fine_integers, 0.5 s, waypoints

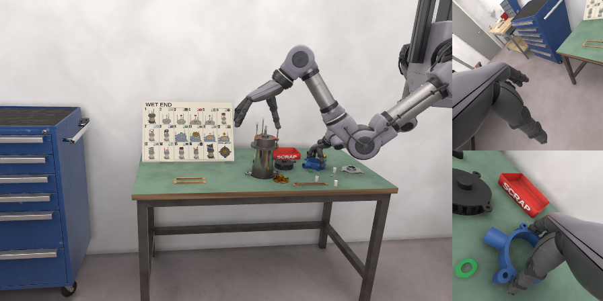R 342 -568 27, 0 0 -100, 56 -83 0, 96, tips 15 -13 123, 26 105 124, 5 105 125, -16 104 122, -39 99 105. L 590 285 412, 0 0 -100, -100 0 0, 96, tips 15 12 123, 26 -105 124, 5 -106 125, -16 -106 122, -40 -102 103. Base. Camera 493 1326 653, 17 -94 -30, -98 -19 4
34159,-56806,2721,30061,9119,6,9600,1497,-1311,12267,2589,10508,12426,500,10511,12487,-1589,10381,12177,-3904,9890,10472,58976,28517,41238,22211,-22216,1,9600,1504,1202,12308,2592,-10546,12442,500,-10622,12529,-1612,-10634,12168,-3973,-10203,10318,0,0,0

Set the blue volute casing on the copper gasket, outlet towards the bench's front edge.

34149,-56831,2716,30060,9119,1,8345,1544,1949,12716,2491,9180,12729,500,9457,12611,-1590,9894,12174,-3916,9748,10549,58977,28508,41237,22208,-22211,1,9600,1502,1195,12310,2592,-10541,12444,500,-10617,12530,-1612,-10633,12168,-3972,-10202,10319,8,-2,0
